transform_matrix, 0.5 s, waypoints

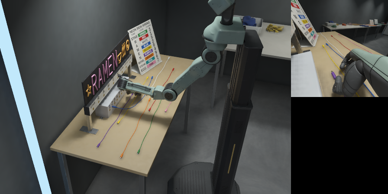R 585 -325 879, 23 -46 -86, -90 -45 0, 16, tips 22 32 129, 23 81 131, 8 53 89, -13 48 80. Base. Camera 323 1687 2305, 7 -81 -59, -100 -9 0
matrix: 0.382 -0.895 0.229 0.585 -0.769 -0.445 -0.459 -0.325 0.513 -0.001 -0.858 0.879; gripper: 0.016; thumb: 0.022 0.032 0.129; index: 0.023 0.081 0.131; middle: 0.008 0.053 0.089; ring: -0.013 0.048 0.080
base: 0.000 0.000 0.000

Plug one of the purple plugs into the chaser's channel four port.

matrix: 0.382 -0.895 0.229 0.595 -0.769 -0.445 -0.459 -0.342 0.513 -0.001 -0.858 0.857; index: 0.022 0.081 0.131
